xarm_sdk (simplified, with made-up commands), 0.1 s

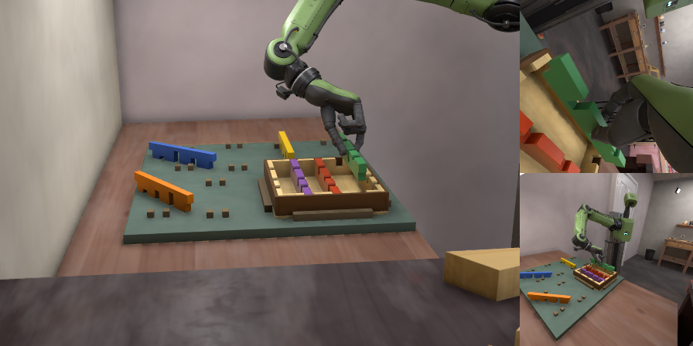R 433 -406 118, 48 36 -80, -50 86 8, 0, tips 23 39 125, 23 64 125, 6 43 74, -10 41 66. Base. Camera 1693 14 483, -86 -42 -30, -43 90 -1
arm.set_servo_cartesian([433.3, -405.9, 118.2, 174.3, 36.3, -153.0])
arm.set_gripper_position(0)
arm.move_thumb(23.1, 39.2, 125.4)
arm.move_index(23.1, 63.5, 124.7)
arm.move_middle(6.4, 43.5, 73.9)
arm.move_ring(-10.1, 40.6, 65.7)
base.move(0.0, 0.0, 0.0)

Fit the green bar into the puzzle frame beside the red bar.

arm.set_servo_cartesian([433.4, -406.2, 112.0, 174.3, 36.4, -153.0])
arm.move_thumb(23.6, 51.7, 120.7)
arm.move_index(21.1, 53.1, 121.1)
arm.move_middle(6.0, 43.6, 73.2)
arm.move_ring(-10.1, 40.6, 65.8)
